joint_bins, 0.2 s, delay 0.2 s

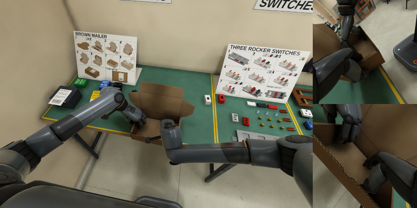R joints 50 33 -97 103 7 -68 97, 459 30 839, 1 -3 -100, 98 18 0, 68, tips 17 5 124, 27 88 125, 6 89 124, -16 88 121. L joints 16 45 -33 100 77 -70 -63, 477 189 850, 0 5 -100, 1 100 5, 8, tips 17 -43 120, 25 -66 123, 6 -68 123, -15 -69 120. Torso joints 765. Base. Head 10 52. Camera 122 13 1513, 61 11 -79, 17 -98 0

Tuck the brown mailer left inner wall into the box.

128 128 128 128 128 128 128 140 128 128 128 128 128 128 128 127 127 128 128 128 128 128 128 129 128 128 129 0 128 128 128 128 128 128 128 129 128 128 129 128 128 128 128 128 128 128
